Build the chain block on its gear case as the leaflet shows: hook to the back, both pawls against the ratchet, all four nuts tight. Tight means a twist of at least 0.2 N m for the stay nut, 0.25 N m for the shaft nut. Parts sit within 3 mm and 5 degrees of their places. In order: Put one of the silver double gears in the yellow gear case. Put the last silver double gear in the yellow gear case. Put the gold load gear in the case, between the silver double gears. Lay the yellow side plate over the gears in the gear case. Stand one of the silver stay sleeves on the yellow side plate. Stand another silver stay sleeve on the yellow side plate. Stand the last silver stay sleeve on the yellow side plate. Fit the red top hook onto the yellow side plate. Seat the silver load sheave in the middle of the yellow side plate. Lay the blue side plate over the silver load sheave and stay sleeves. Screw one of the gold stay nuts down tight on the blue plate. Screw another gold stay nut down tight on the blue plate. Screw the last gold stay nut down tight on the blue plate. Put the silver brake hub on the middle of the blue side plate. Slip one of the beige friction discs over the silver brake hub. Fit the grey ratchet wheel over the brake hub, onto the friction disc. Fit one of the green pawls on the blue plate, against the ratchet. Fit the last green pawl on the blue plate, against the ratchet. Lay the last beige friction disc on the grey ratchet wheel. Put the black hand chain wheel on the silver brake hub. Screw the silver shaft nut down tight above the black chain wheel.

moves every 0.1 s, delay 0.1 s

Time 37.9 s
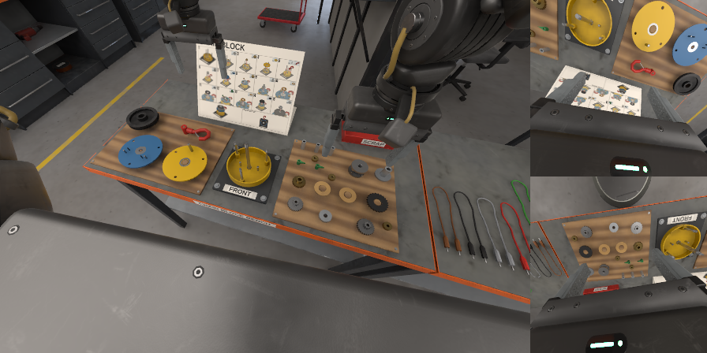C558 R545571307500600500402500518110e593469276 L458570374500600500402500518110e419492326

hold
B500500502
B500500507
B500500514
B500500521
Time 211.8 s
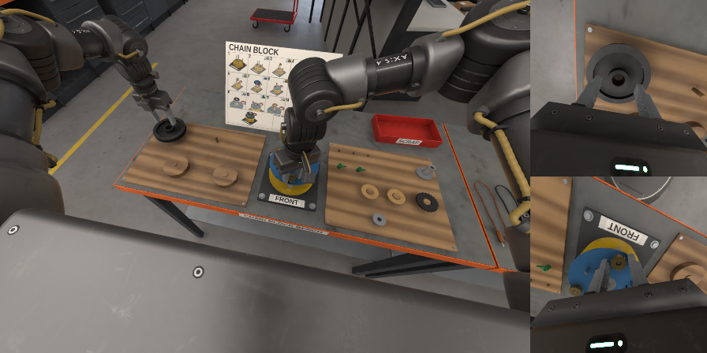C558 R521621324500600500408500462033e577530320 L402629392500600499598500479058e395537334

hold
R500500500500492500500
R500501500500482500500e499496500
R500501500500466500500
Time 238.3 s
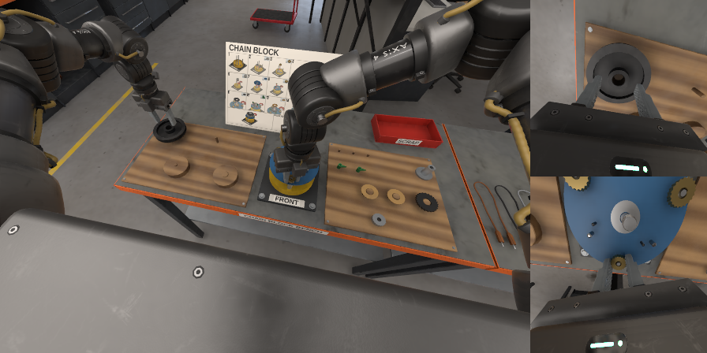C558 R521622324500600499600500506024e572519318 L402629392500600500598500479058e395538334

R500499501500560500500
R500499501500561500500
R500499501500560500500e504509502
R500499500500561500500
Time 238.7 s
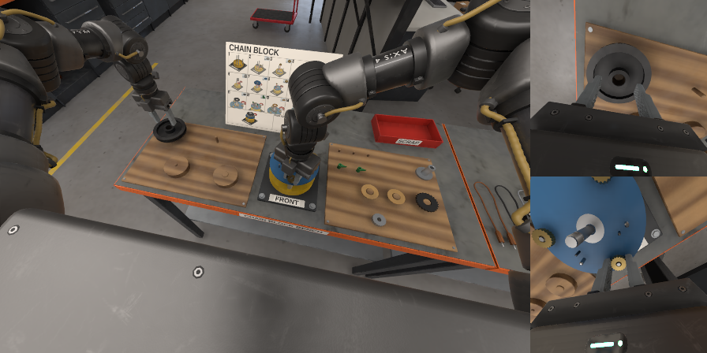C558 R521622324500600500572500431025e575524319 L402629392500600499598500479058e395538334

R499500500500561500500
R499500500500561500500e502508501
R500500500500557500500
R500500500500538500500
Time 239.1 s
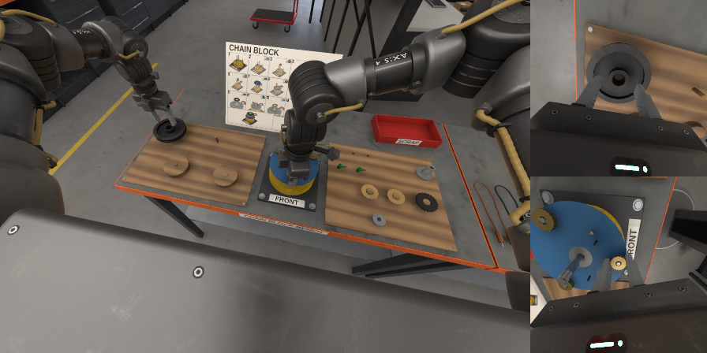C558 R521622324500600500499500400025e576527319 L402629392500600500598500479058e395538334

hold
hold
R500500500500501500500
hold
hold
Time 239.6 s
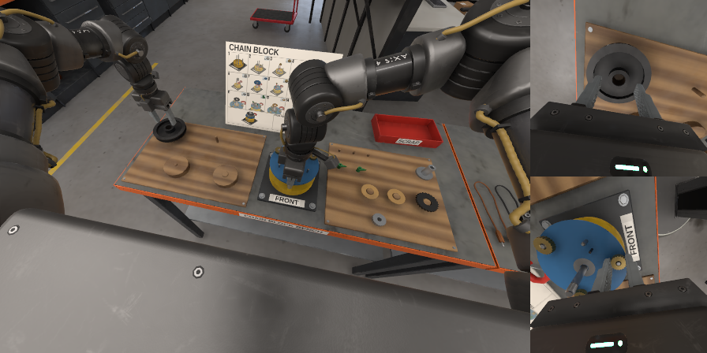C558 R521622324500600500476500403024e577528320 L402629392500600500598500479058e395537334

R500500500500522500500e500497500
R500500500500544500500e497494499
R500500500500556500500
R500500500500553500500
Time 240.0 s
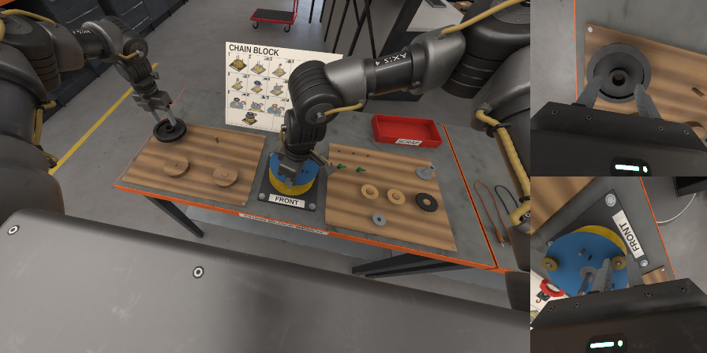C558 R521622324500600500442500418025e576527319 L402629392500600500598500479058e395537334

R500500499499536500500
R501500499499516500500
hold
hold
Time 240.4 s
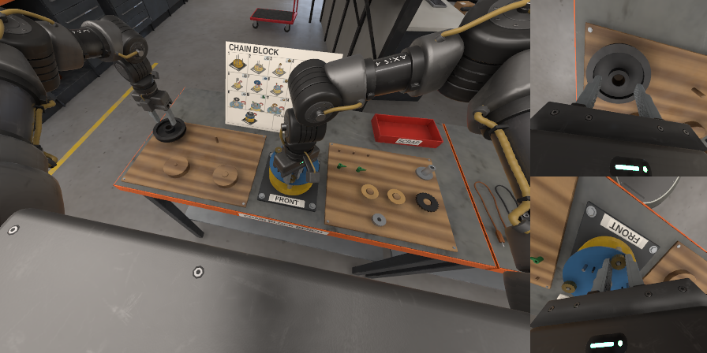C558 R521622324500600500414500449025e577529320 L402629392500600500598500479058e395537334

hold
hold
hold
R501501499
hold
hold
R500500500
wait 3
R500500500500500500512
hold
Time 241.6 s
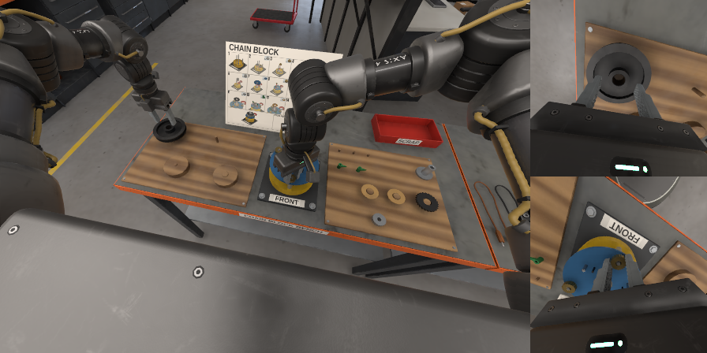C558 R521622324500600499414500449024e577529320 L402629392500600500598500479058e395538334

hold
hold
R501496499
R502486499
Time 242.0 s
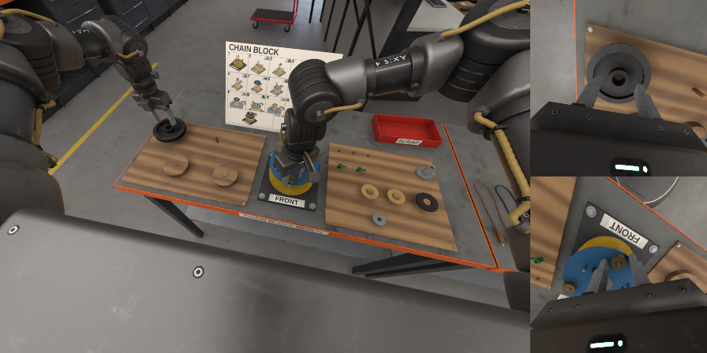C558 R521622324500600499414500449036e577529320 L402629392500600500598500479058e395537334

R506474500501498500500e508476494
R517465502500496500500e515462488
R530465504500493500500e528462484
R545472506500491500500e541471481
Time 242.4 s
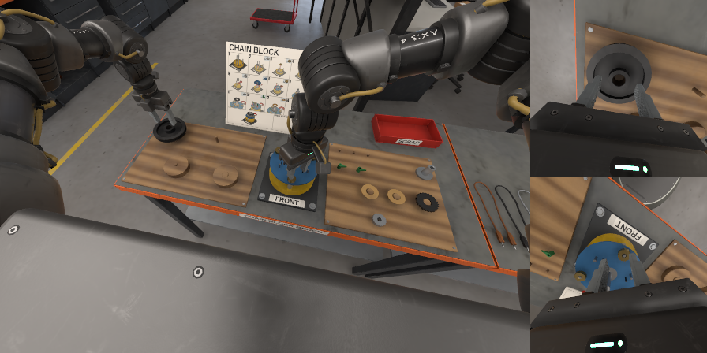C558 R527610325500600500417500444036e583517316 L402629392500600499598500479058e396538334

R555482507500489500500e550482480
R560491509499487500500
R560498509499486500503
R559503509500485500500
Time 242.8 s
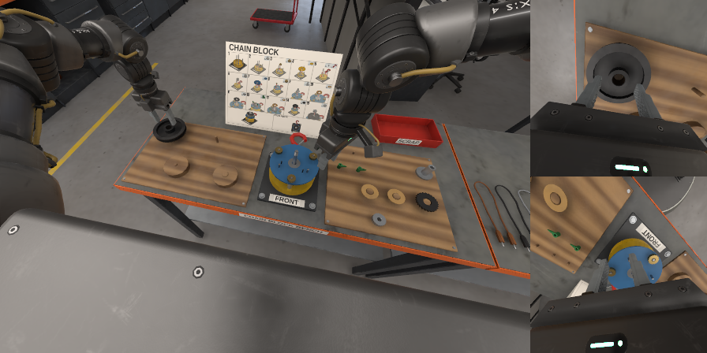C558 R549605328499600500428499431039e603513308 L402629392500600499598500479058e395537334

R559505508500484499500
R560508508500483499500e539504478
R560510509500483500503e536504477
R559511509500482500500
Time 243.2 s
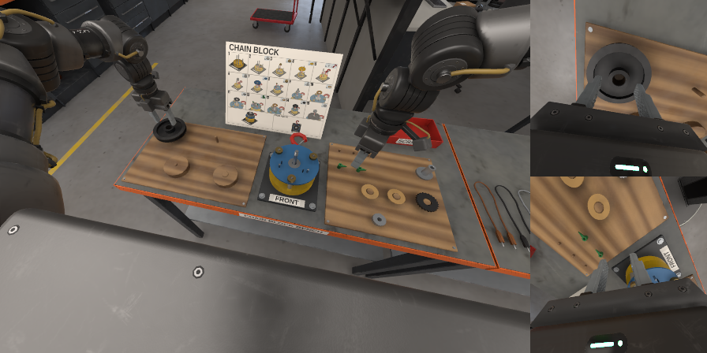C558 R573608332499600499445499416042e619515299 L402629392500600500598500479058e395538334

R559512509501481499500
R558513508501482499500
R559515508500482499500
R559515509500483500500
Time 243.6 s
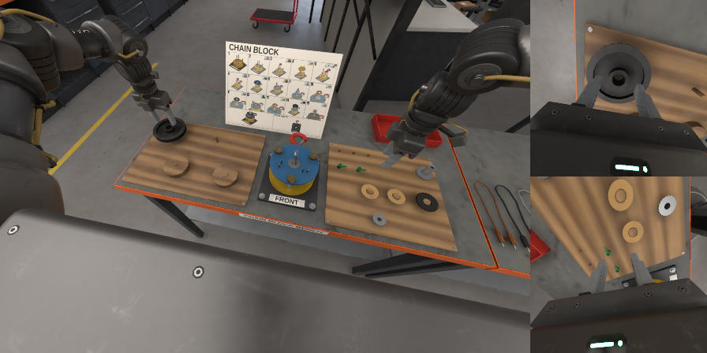C558 R593612335500600500465500406042e628518293 L402629392500600500598500479058e395537334

R559516509500483500500
R558517509501484500500e517518488
R557517509501485499500e514519491
R557518508501487499500e512522493
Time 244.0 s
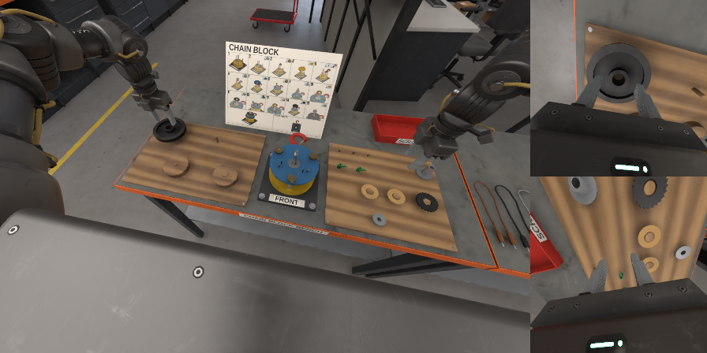C558 R617619339499600499487499401042e636524287 L402629392500600500598500479058e395538334

R556518508500488499500
R554518509500490499500e504520500
R548515509501492499500e502519502
R536512506501495500500
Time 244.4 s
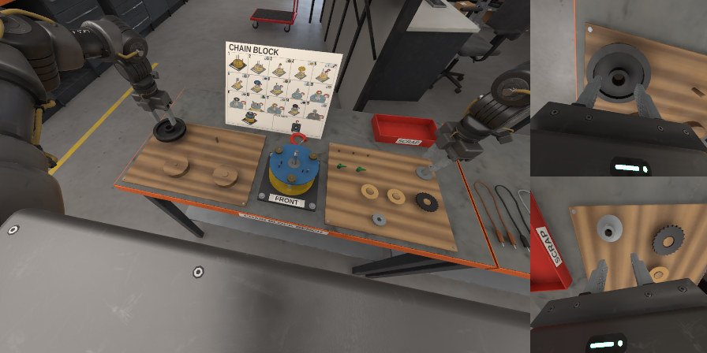C558 R641626343500600500503500400042e640533286 L402629392500600500598500479058e395537334

R522508504
R509504502
hold
hold
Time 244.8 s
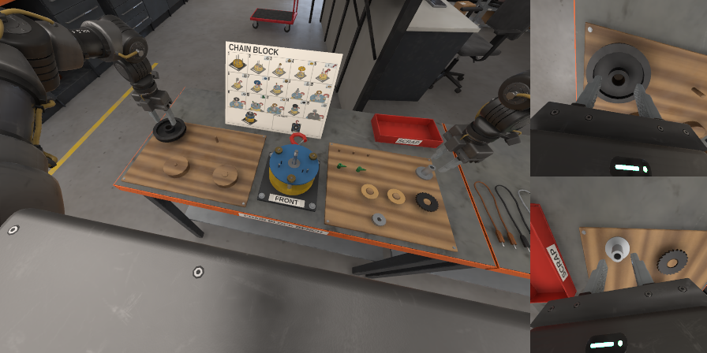C558 R647629344499600500505500400042e639536287 L402629392500600500598500479058e395537334

hold
hold
R499499501
hold
hold
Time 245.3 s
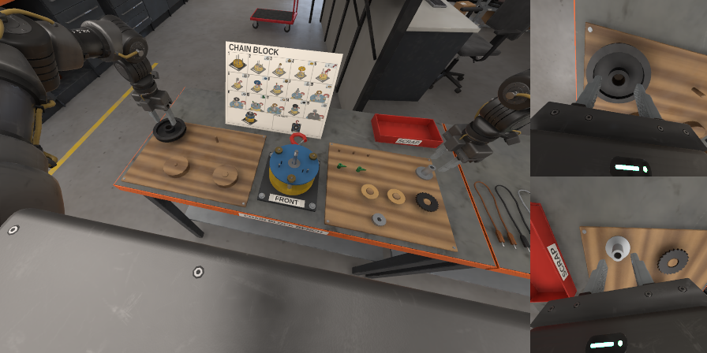C558 R646629344500600500505500400042e639536287 L402629392500600500598500479058e395537334

hold
hold
R500511500
R501521501500499499500
R501525500e498521504
